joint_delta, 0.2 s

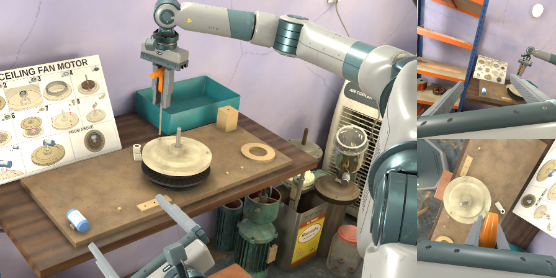R joints 82 48 -76 70 -98 95 -55, 707 -449 221, 0 0 -100, 97 -25 0, 23. L joints -6 20 16 144 -114 58 4, 502 202 307, 77 -63 -8, -55 -72 43, 128. Torso joints 759. Base. Camera 190 914 920, 23 -85 -48, -95 -31 10

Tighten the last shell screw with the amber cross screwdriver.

R505503489504508496122487
